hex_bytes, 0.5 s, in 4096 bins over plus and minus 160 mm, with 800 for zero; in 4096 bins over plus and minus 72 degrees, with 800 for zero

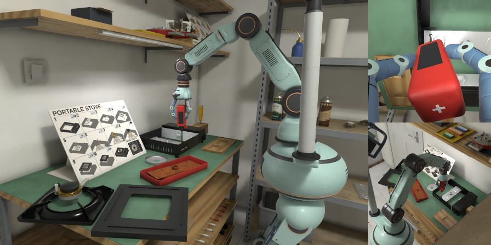R 3 246 1259, 2 100 0, -54 2 84, 42, tips 0 -27 143, 34 10 146, -14 20 143. Base. Camera 443, 1 22 98, 100 -4 0

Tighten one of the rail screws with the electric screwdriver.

7F68007B87F67FC645D1780080280C7C480B7CF8037E37F4800800800
